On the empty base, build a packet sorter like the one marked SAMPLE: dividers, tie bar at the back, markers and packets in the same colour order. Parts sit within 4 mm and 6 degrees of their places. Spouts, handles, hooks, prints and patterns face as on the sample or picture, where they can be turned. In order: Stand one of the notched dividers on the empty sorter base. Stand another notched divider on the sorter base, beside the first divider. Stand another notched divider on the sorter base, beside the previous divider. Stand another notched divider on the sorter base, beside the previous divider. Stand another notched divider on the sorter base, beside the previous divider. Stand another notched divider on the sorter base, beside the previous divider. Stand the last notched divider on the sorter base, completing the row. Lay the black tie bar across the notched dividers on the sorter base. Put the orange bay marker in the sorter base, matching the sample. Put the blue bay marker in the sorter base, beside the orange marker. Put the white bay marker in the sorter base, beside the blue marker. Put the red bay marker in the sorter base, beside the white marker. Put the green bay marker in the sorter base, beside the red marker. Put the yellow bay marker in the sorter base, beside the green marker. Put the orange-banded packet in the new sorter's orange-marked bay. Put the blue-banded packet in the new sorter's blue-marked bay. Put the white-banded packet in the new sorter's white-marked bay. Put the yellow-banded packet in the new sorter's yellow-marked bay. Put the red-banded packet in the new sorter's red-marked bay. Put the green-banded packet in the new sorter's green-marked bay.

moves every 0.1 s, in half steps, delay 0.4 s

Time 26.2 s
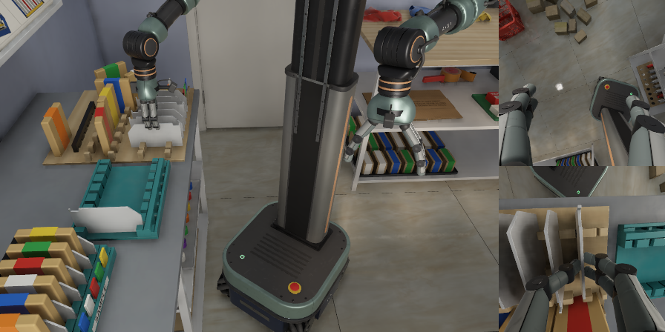C540 R427660493500599489504489401000t500492645i512508646m488508646e466570560 L570630409504598478409512539126t500575645i512426647m488426647e625560475

R489438421499590498500
R488450413499600498500
R487462411499604498500
R487474411499602498500
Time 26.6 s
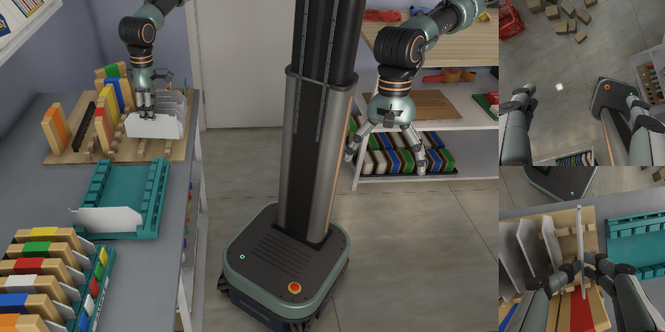C540 R426648487498599489481489403000t500492645i512508646m488508646e463569560 L570629409504597478409512539126t500575645i512426647m488426647e625560475

R488482415499600498500
R488488415497600499500
R487494416498600501500
R486500414498602501500
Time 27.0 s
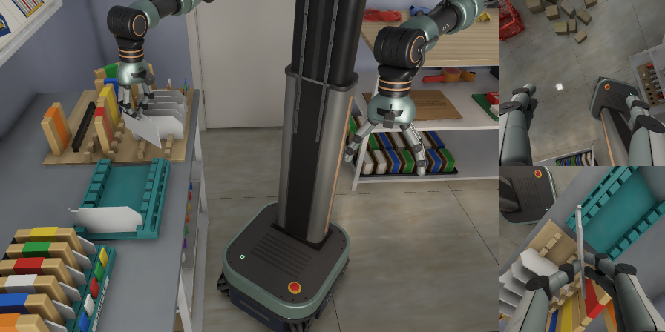C540 R423638470493599492422489438000t500492645i512508646m488508646e469580540 L570630409504598478409512539126t500575645i512426647m488426647e625560475

R488502413498602501500
R487508416498600501500
R486512414498602501500
R486520414496602502500
